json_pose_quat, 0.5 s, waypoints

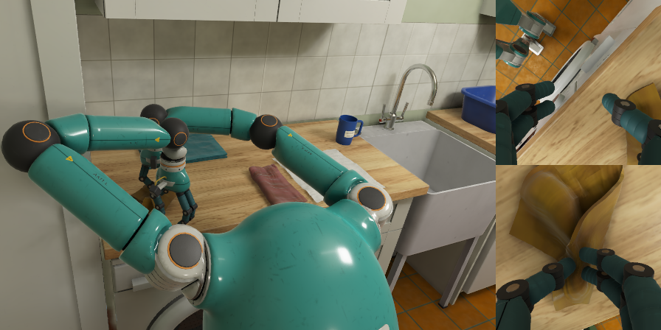R 521 136 60, 5 -5 -100, -47 -88 3, 3, tips 0 -12 145, 12 8 146, -12 8 146. L 345 150 91, -1 0 -100, 82 57 -1, 50, tips 0 34 146, 12 -33 146, -12 -33 146. Camera -460 416 738, 75 -44 -49, -45 -89 10
{"right": {"position": [0.521, 0.136, 0.060], "rotation": [0.020, 0.970, -0.239, 0.028], "gripper": 0.003, "thumb": [0.000, -0.012, 0.145], "index": [0.012, 0.008, 0.146], "middle": [-0.012, 0.008, 0.146]}, "left": {"position": [0.345, 0.150, 0.091], "rotation": [0.002, -0.463, -0.886, 0.002], "gripper": 0.050, "thumb": [0.000, 0.034, 0.146], "index": [0.012, -0.033, 0.146], "middle": [-0.012, -0.033, 0.146]}}

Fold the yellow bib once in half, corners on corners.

{"right": {"position": [0.495, 0.108, 0.068], "rotation": [0.022, 0.970, -0.240, 0.025], "gripper": 0.000, "thumb": [0.000, -0.003, 0.141], "index": [0.012, 0.002, 0.143], "middle": [-0.012, 0.001, 0.144]}, "left": {"middle": [-0.012, -0.032, 0.146]}}
